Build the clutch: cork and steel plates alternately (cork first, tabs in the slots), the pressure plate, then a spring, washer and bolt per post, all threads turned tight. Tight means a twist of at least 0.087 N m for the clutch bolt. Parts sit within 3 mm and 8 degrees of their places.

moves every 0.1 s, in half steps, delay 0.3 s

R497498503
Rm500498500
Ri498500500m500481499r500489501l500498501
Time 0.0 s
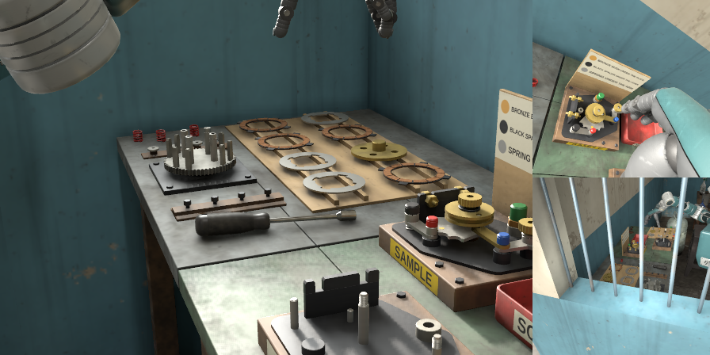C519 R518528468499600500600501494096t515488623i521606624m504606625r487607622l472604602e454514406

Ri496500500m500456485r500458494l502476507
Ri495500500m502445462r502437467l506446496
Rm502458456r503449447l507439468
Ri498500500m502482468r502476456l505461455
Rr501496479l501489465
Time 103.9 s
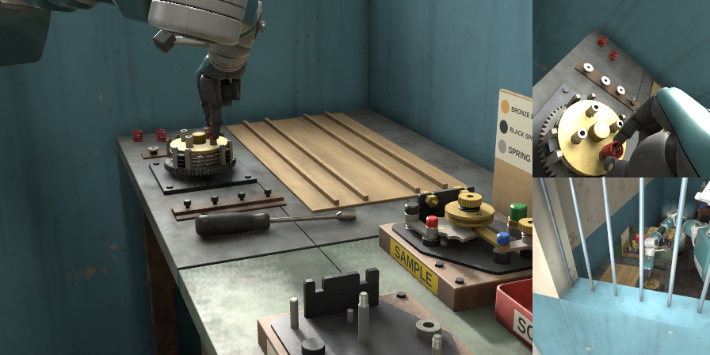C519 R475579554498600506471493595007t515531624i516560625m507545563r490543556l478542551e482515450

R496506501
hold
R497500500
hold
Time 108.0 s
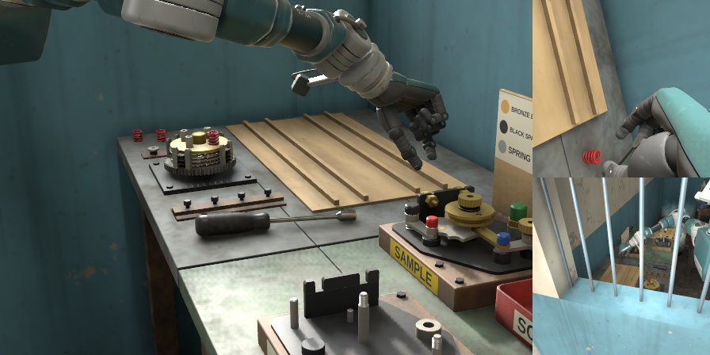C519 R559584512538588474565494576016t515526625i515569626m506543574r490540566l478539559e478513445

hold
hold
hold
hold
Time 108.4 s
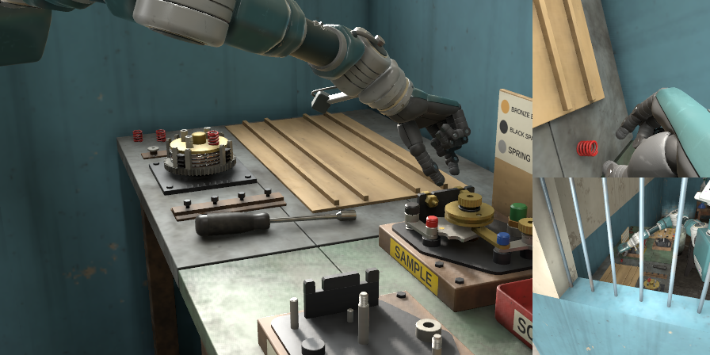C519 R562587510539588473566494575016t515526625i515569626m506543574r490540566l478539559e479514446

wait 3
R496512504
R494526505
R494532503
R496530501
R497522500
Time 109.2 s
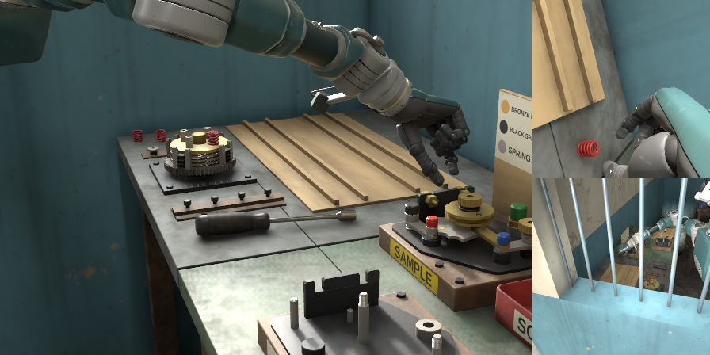C519 R562589511539588473565494575016t515526625i515569626m506543574r490540566l478539559e480514447

R496514501
R496506501
hold
hold
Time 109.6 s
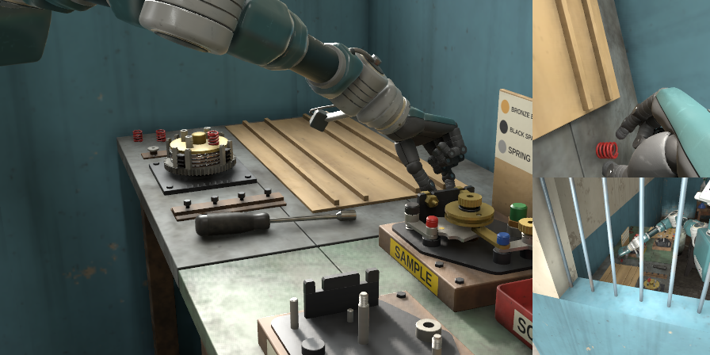C519 R562595511539588473566494575016t515526625i515569626m506543574r490540566l478539559e481516448

hold
Rt500506500i500493500
hold
Ri500493500
Rt500505500i501493500
Rt500502500
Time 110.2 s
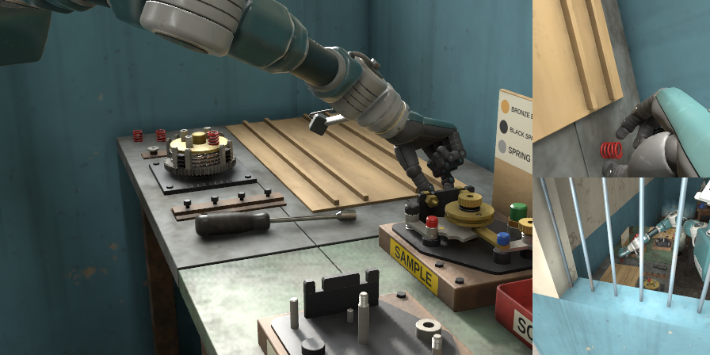C519 R562596511539588473565494575012t515528625i515566626m506543574r490540566l478539559e481516448

Rt500504499i501494498
Rt501509497i501491496m500500497r500500497l501500498
Rt501510497
Rt501512497i501491498m500500497r500500497l501500497
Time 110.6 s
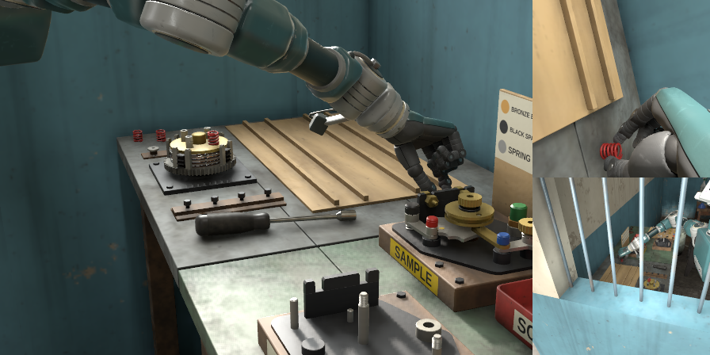C519 R562596511539588473565494575007t515530625i516561627m506544574r490540566l478539559e481516448

Rt501510497i501492498m500500497r500500497
Rt501507499i501495499m500500497l500500498
Rt500505499m500500497r500501498l500500498
Rm500500497l500501498
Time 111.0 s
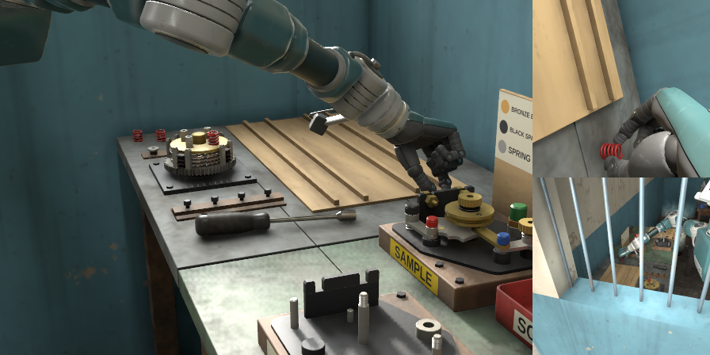C519 R562596511539588473565494575005t515532624i516560626m506544571r490540563l479539557e481516448

R499492501m500500499l500501499
R499482501
R485470508500496500500
R464462519500488500500
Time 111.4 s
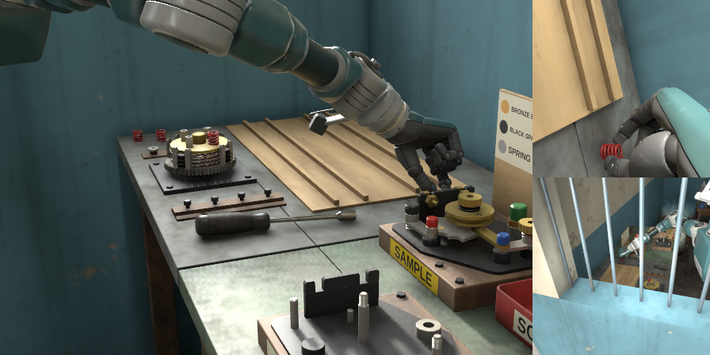C519 R562596511539588473565494575006t515532625i516560626m506544567r491541560l479540554e481516448

R440462529500480500500
R424470538500470500500
R420478542499464499500
R423482543500462500500t501507498i500494498
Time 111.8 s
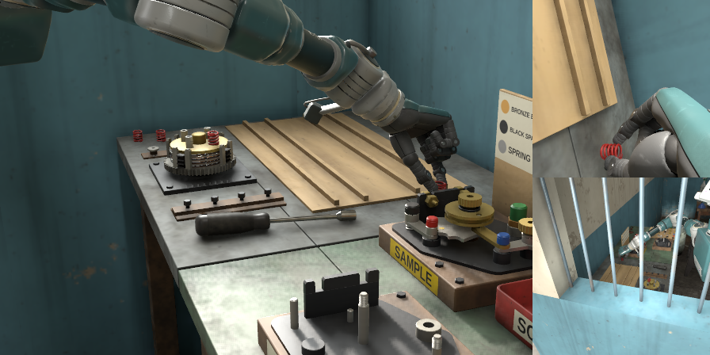C519 R557590514540588476561494579006t515532625i516560626m506544568r491541560l479540554e477514445

R426486540500462500500t502508498i501493498m500500499
R430486536500464500500t502509498i501492498r499501499l500500499
R433486533500464500500t501508498i501493498m500500498r499501498
R436486533501462501500i501492498
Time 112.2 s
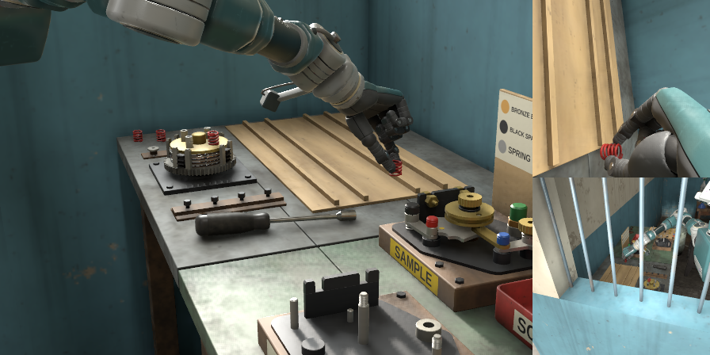C519 R541585523546588487538494592005t515532625i515560626m506544568r491541560l479540554e472512440

R439488533501462501500i501493498
R439488533500464500500i501492498
R437488532499464501500i501493498m500500499
R437488532499462501500t501506498i501494498m500500501
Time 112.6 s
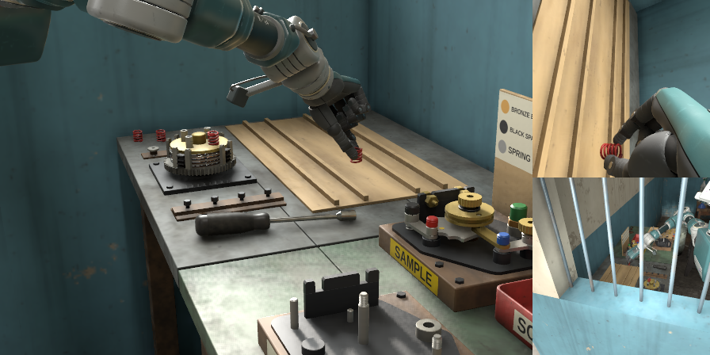C519 R527582530548588500512494599005t516532625i516560626m506544566r490542559l478541553e469511438

R440486532500462500500r500500501l500500501
R439486533500462500500m500500502
R437488535500462500500
R436488536500462500500
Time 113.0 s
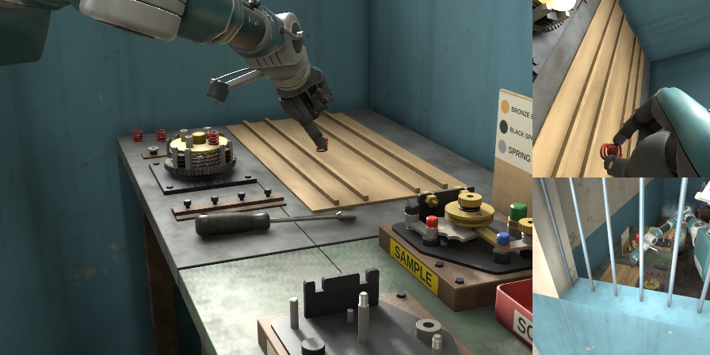C519 R515579538546588512485494599005t516532625i516560626m506544566r490542559l478540553e468510438

R436486536500462500500
R433486536500462500500
R430488539500464500500
R424490544500464500500
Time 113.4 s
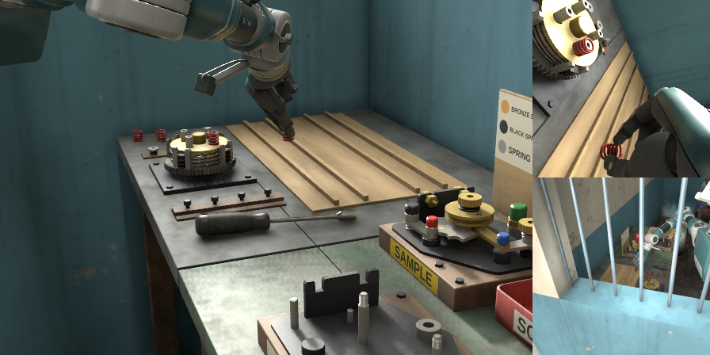C519 R502577545540588525458494591005t516532624i516560626m506544567r490542560l478541554e471511439

R420492545500464500500e538504530
R415498546500466500500
R424500544500476500500
R439504533499488501500
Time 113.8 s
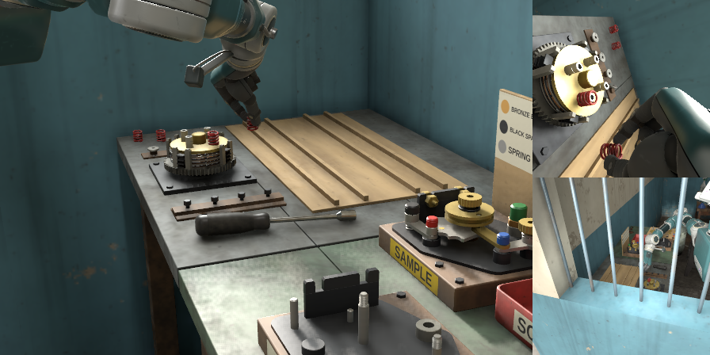C519 R486574554532588535435494576005t516532624i516560626m506544567r490542560l478541554e477513444

R462502521500496500500
R481500509
hold
hold
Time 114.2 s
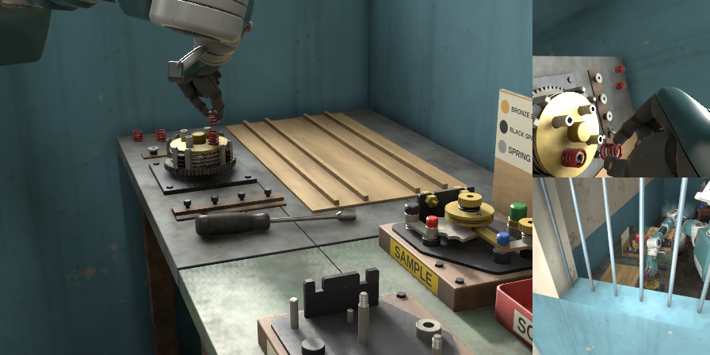C519 R472575562527588539425494565005t516532624i516560626m506544567r490542560l478541554e484514451

hold
hold
hold
R499502501
hold
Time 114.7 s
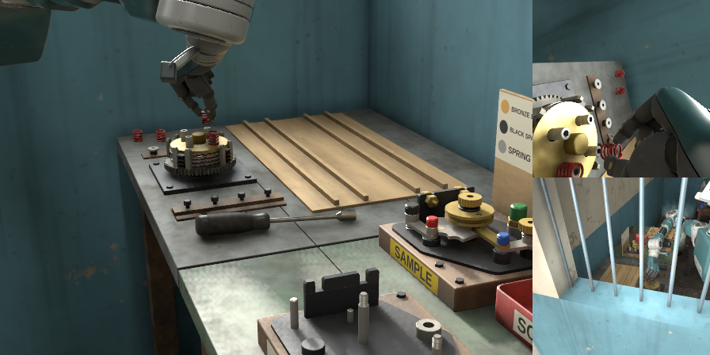C519 R471575563527588539425494565005t516532624i516560626m506544567r490542560l478541554e484514451

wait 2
R496500501
R496504501
R494508500
R497510500
R497510500
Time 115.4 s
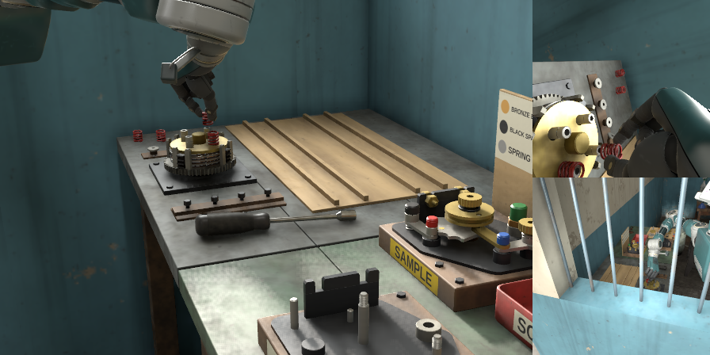C519 R471575563527588539425494565005t516532624i516560626m506544567r490542560l478541554e484515452

R496510501
R496510501
R497510503
R497510503
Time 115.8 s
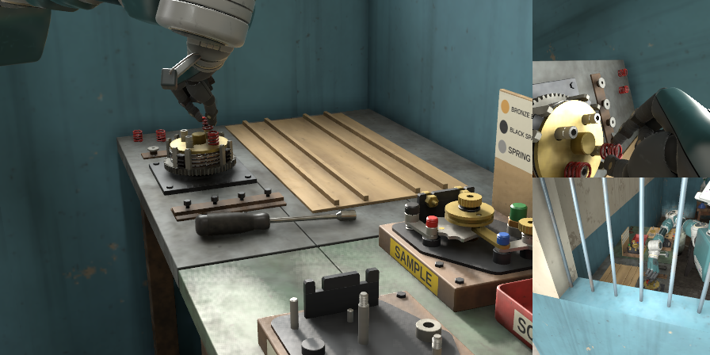C519 R471578563527588539425494565005t516532624i516560626m506544567r490542560l478541554e484515452

R497510500
R497510500
R497510500
R497508503
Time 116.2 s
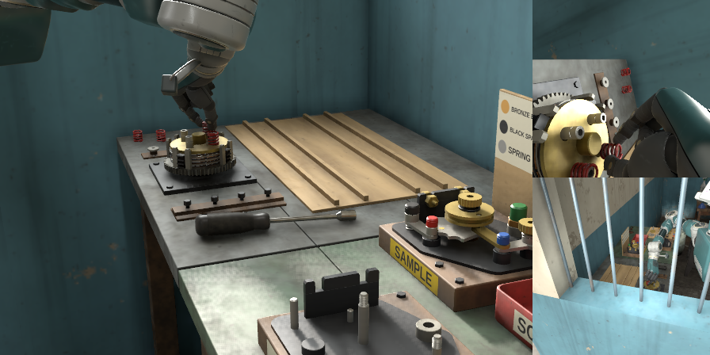C519 R471580563527588539425494565005t516532624i516560626m506544567r490542560l478541554e484516452

hold
hold
Rt500507498i501493498
Rl501500500
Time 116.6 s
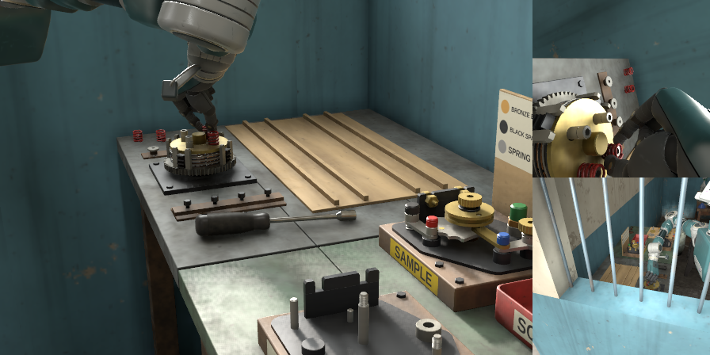C519 R471581563527588539425494565005t516532624i516560626m506544567r490542560l478541554e485517453

Rm500500499
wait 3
Rt500505499i500496499
Rt500501500i500499500
Rt500499500i500501500
Rt500499500i500501500
Rt500498500i500502500
Rt500497500i500503500
Rt500493500i500508500m500500502r500499502l500500501
Rt500495500i500506500r500498503l500499503
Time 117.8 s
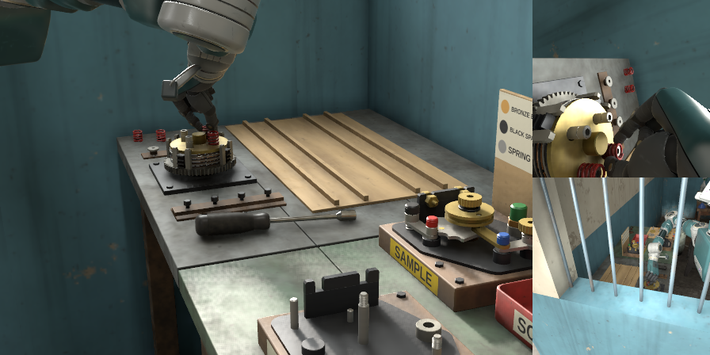C519 R471581563527588539425494565008t516530624i516562626m506544567r490542560l479541554e485517453

Rt499498500m500500502r500498503l501498503
Ri499501499m500500502r500499503l501498503
R497498500t500501500m500500502l500500502
Rm500500502r500500502l500500502
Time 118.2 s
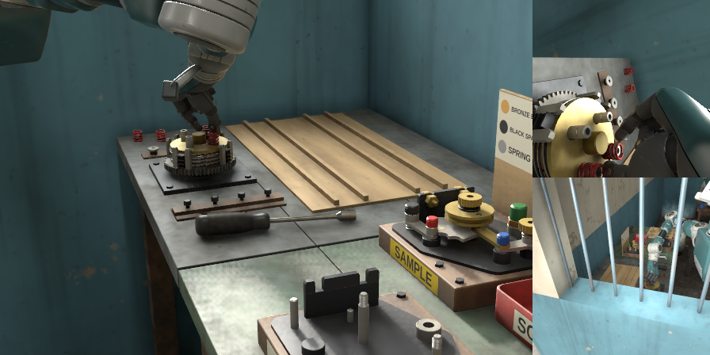C519 R471581563527588539425494565017t515524624i516568626m507544568r490540562l478540556e485517453

R496494501m500500502
R494478505m500500502r500501502
R486466515499500501500m500500502
R467474541494500505500i500499500m500500502
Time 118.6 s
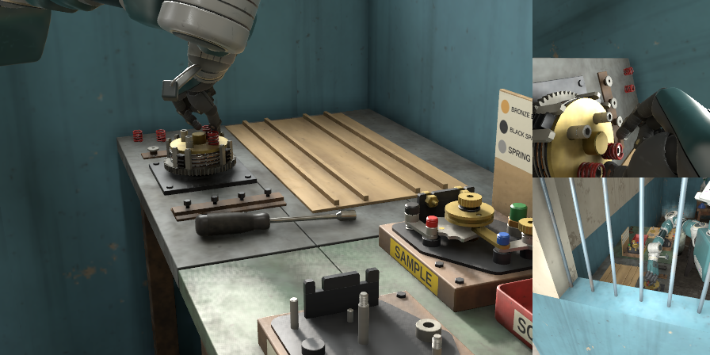C519 R471581563527588539425494565016t515525624i515569625m507544571r490540565l478539559e485516452

R450488567490500509500
R442500582485500513500m500500502
R440504583482500516500
R439506582481500517500e549518633
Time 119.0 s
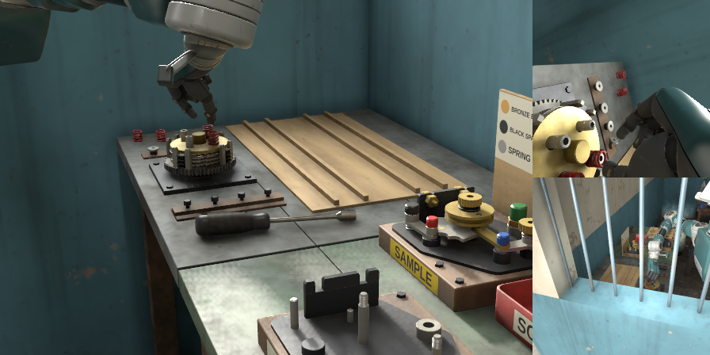C519 R467576568524590537425494566016t515525624i515569625m507544573r490540566l479539559e492518462

R438508580479502519500e536514637
R438512580479502519500e524516632
R439512582482500519500e510520625
R440512580483500518500e499520619
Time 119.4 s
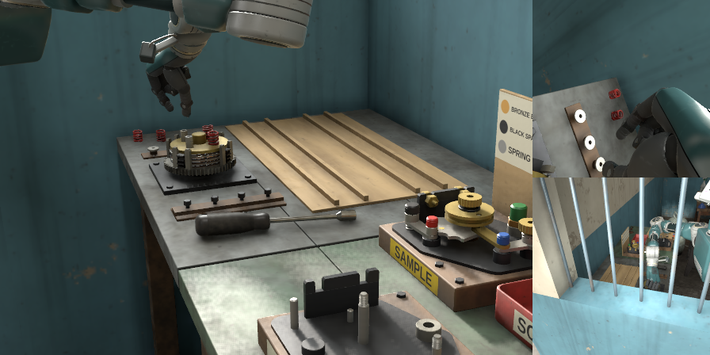C519 R454577586513596524425494566016t515525624i515568625m507544574r490540566l479539559e503522491

R442514579485500516500e491520610
R444520575488500511500
R451526562493500507500
R467530538
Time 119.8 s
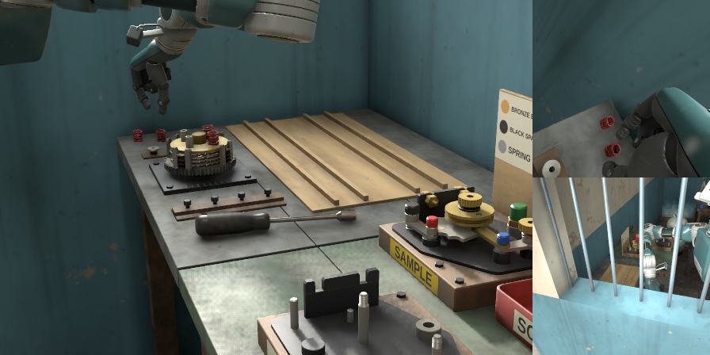C519 R441580602500600509427493568016t515525624i515568625m507544574r490540566l479539559e504526518

R485528516
R494516505
hold
hold
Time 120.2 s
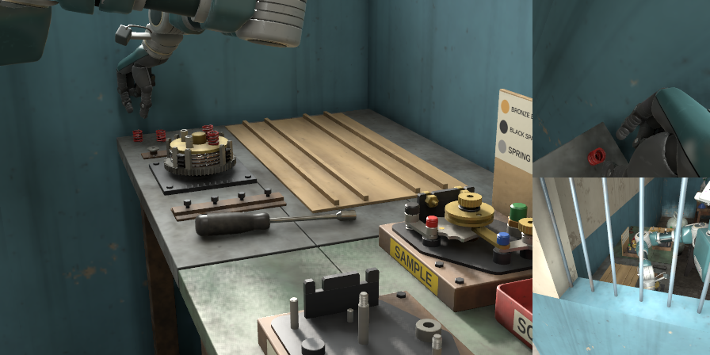C519 R433586613495600504427494568016t515525624i515568625m507544574r490540566l479539559e500531530

R499514499
R500528497
R499534499
R497532500
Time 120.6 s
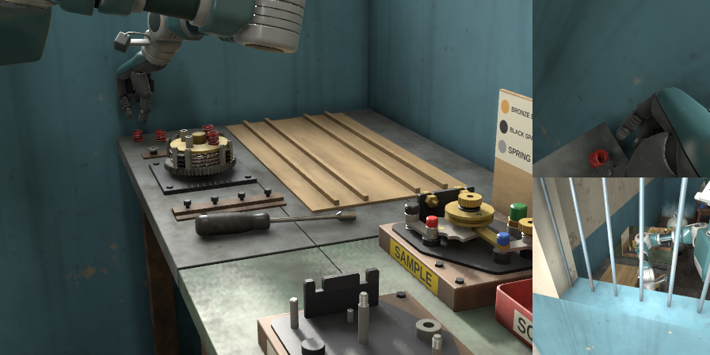C519 R433588614495600505427493568016t515525624i515568625m507544574r490540566l479539559e500532530

R497524500
R497516500500500500500
hold
R497502500
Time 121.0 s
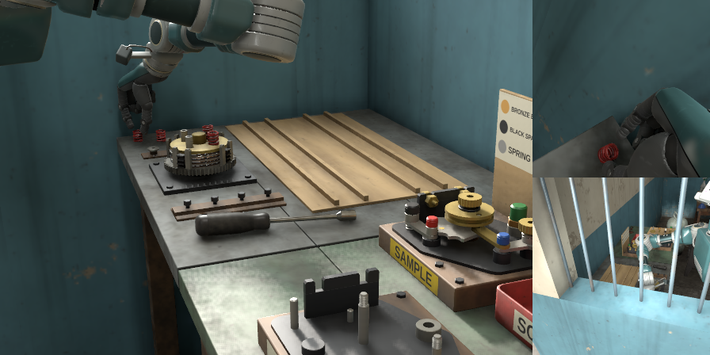C519 R433595613495600505427493568016t515525624i515568625m507544574r490540566l479539559e499536529

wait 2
Rt500505500i500496500
hold
Rt500505500i500496500
Rt500505500i500496500
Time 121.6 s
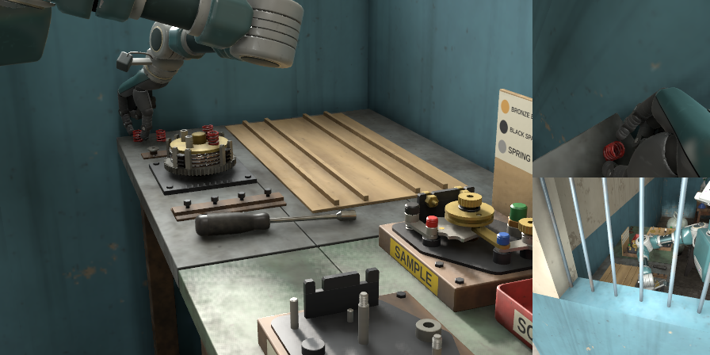C519 R433596613495600505427493568016t515525624i515568625m507544574r490540566l479539559e499536529

Rt500504500i501496500
Rt500505500i501496500
Rt500503499i500497499
Rt500507498i500493498m500500497r500500498l500501498
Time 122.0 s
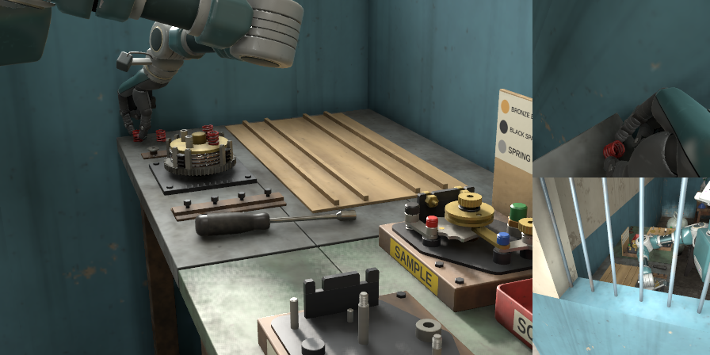C519 R433596613495600505427493568007t515532625i515563625m507544574r490540566l479539559e499536529

Rt501508497i501492497r500500497l501500497
Rt501509497i502491497m500500497l501501497
Ri501491498m500500497r500500497l501501497
Ri501492498m500500497r500500497
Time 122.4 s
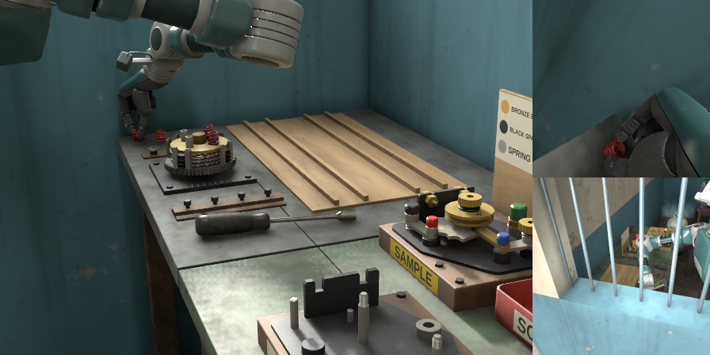C519 R433596613495600505427493568005t515533625i515562625m507544573r490540565l478539558e499536529

Rm500500497l500500498
Rm500500497r500500497l500500498
hold
R499496501m500500497r500501497l500501498
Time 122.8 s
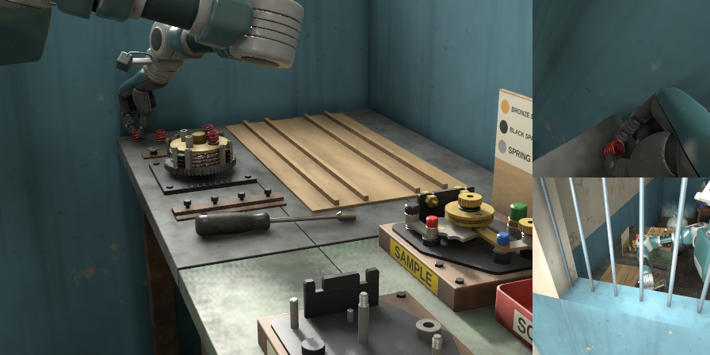C519 R433596613495600505427493568005t515533624i515562625m507544569r490540561l479540555e499536529

R499486501
R502472493m500500497r500501498l500501498
R510460478e515468478
R519458456
